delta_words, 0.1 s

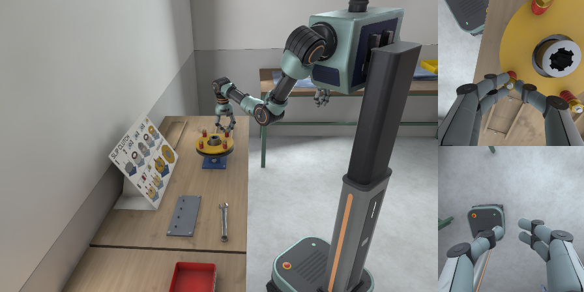R 538 659 1568, 0 100 0, 79 0 61, 22, tips 0 -20 145, 12 19 146, -12 19 147. L 6 700 1380, 6 100 1, -98 6 -19, 6, tips 0 13 145, 12 -10 146, -12 -9 146. Base. Camera 1699, -2 50 87, 100 4 0

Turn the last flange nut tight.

R right 0 tipaway 0 close 1t500500500i500499499m500500500 L left 1 down 1 tipnear 1 cw 29 close 6t500483492i500513494m500514494
